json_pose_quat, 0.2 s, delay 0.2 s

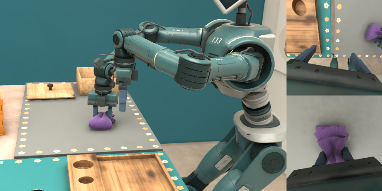R 526 -3 811, 1 0 -100, -100 9 -1, 41. L 443 226 973, 0 -1 -100, -1 -100 1, 110. Base. Camera 411 1560 1412, -2 -95 -30, -100 1 4
{"right": {"position": [0.526, -0.003, 0.811], "rotation": [0.005, -0.675, 0.738, -0.001], "gripper": 0.041}, "left": {"position": [0.443, 0.226, 0.973], "rotation": [0.004, 1.000, -0.003, 0.001], "gripper": 0.110}, "base": [0.000, 0.000, 0.000]}

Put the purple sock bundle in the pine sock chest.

{"right": {"position": [0.525, -0.003, 0.808], "rotation": [0.001, -0.675, 0.738, 0.002], "gripper": 0.025}}
